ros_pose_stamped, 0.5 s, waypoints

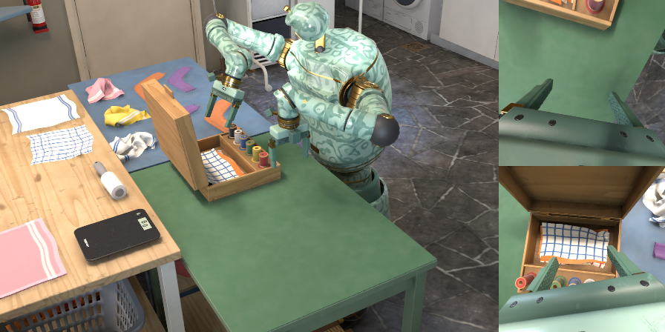R 533 -31 984, 48 8 -87, 29 -95 7, 91. L 440 294 959, 0 -1 -100, -100 0 0, 104. Base. Camera 1271 1749 1966, -37 -77 -52, -89 46 -5
right_pose: {position: {x: 0.5332, y: -0.0307, z: 0.9835}, orientation: {x: -0.955, y: -0.153, z: -0.253, w: 0.001}}
right_gripper: {position: 0.0908}
left_pose: {position: {x: 0.4403, y: 0.2936, z: 0.9590}, orientation: {x: 0.708, y: -0.706, z: 0.002, w: 0.003}}
left_gripper: {position: 0.1040}
base: {forward: 0.0000, left: 0.0000, turn_left: 0.000}

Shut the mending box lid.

right_pose: {position: {x: 0.5275, y: -0.0210, z: 0.9893}, orientation: {x: -0.952, y: -0.015, z: -0.305, w: 0.003}}
right_gripper: {position: 0.0938}
left_pose: {position: {x: 0.4078, y: 0.3437, z: 0.9600}, orientation: {x: 0.706, y: -0.708, z: -0.003, w: 0.006}}
left_gripper: {position: 0.1090}
